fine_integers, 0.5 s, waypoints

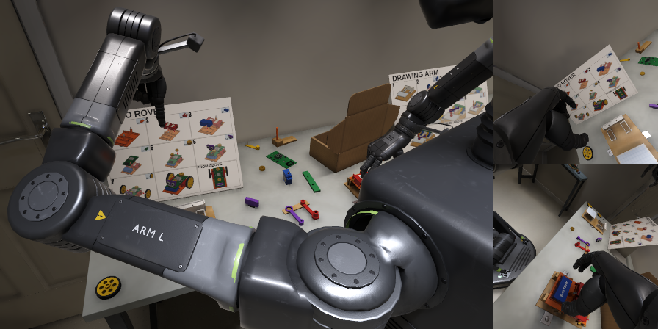R 320 -321 96, -1 1 -100, 27 96 1, 70, tips 15 4 124, 24 89 125, 6 89 125, -10 40 66, -22 40 59. L 568 210 360, 0 2 -100, -96 27 0, 37, tips 15 -11 124, 15 -83 125, 6 -43 74, -10 -40 66, -21 -39 59. Base. Camera -94 386 667, 70 -42 -57, -54 -84 -4
31989,-32070,9609,-4236,-31060,-121,7000,1471,409,12445,2376,8893,12537,647,8925,12486,-973,4044,6623,-2174,3955,5904,56770,21026,36024,-18882,24905,246,3734,1469,-1088,12430,1464,-8311,12507,645,-4334,7444,-1003,-3987,6567,-2124,-3917,5950,0,0,0

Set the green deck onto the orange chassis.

32005,-31979,15602,-4239,-31057,-125,7002,1479,392,12443,2372,8914,12536,640,8856,12489,-975,4044,6596,-2130,3952,5838,56775,21131,36002,-18887,24913,231,3750,1469,-1059,12431,1466,-8330,12507,647,-4342,7376,-1008,-3997,6582,-2136,-3956,5913,-21,-147,-1
